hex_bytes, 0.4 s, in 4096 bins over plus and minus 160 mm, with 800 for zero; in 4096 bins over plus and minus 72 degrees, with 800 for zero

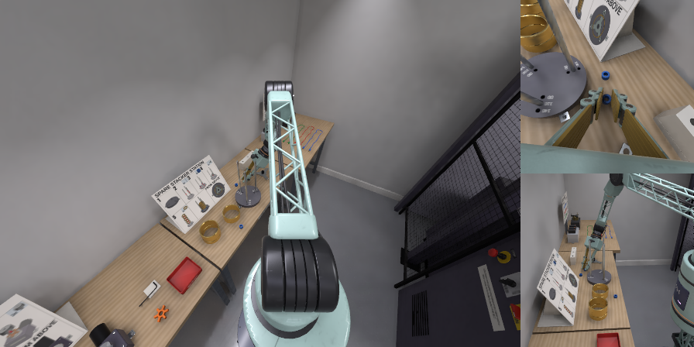R -116 951 922, -57 79 -24, -39 0 92, 21. Camera 987, 0 70 72, 100 0 0

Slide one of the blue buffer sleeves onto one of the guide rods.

A437C04FC800800800EFF
